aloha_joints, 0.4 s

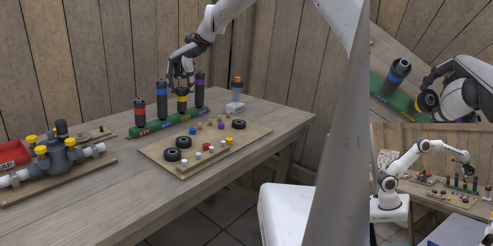R joints -27 45 68 17 42 -55, 723 425 917, 0 0 -100, 60 80 0, 12, tips -4 43 177, 46 89 178, 9 63 99, -14 58 88, -31 58 79. Torso joints 488. Base. Camera -270 280 1218, 90 12 -41, 13 -99 1
[-0.467, 0.785, 1.182, 0.288, 0.737, -0.966, 0.09, -0.004, 0.043, 0.177, 0.046, 0.089, 0.178, 0.009, 0.063, 0.099, -0.014, 0.058, 0.088, -0.031, 0.058, 0.079, 0.488, 0.000, 0.000, 0.000]

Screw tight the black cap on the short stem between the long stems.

[-0.468, 0.784, 1.182, 0.284, 0.738, -0.963, 0.03, 0.017, 0.048, 0.174, 0.031, 0.084, 0.175, 0.009, 0.063, 0.099, -0.014, 0.058, 0.088, -0.030, 0.058, 0.079, 0.488, 0.000, 0.000, 0.000]
